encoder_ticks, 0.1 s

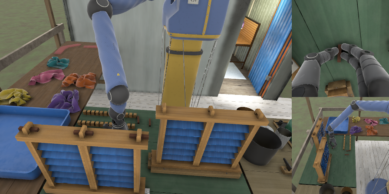R joints 81 38 -123 67 -52 8 -37, 843 -438 822, -3 1 -100, -94 33 3, 6, tips 0 -17 176, 15 12 177, -15 11 177. Torso joints 928. Base. Camera 1442 -305 1613, -81 -2 -59, -5 100 4
2972,2479,647,2815,1453,2143,1630,6,0,-17,176,15,12,177,-15,11,177,928,0,0,2048

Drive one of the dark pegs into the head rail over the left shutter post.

2986,2487,650,2831,1439,2144,1633,0,0,4,166,15,-4,171,-15,-4,171,928,0,0,2048
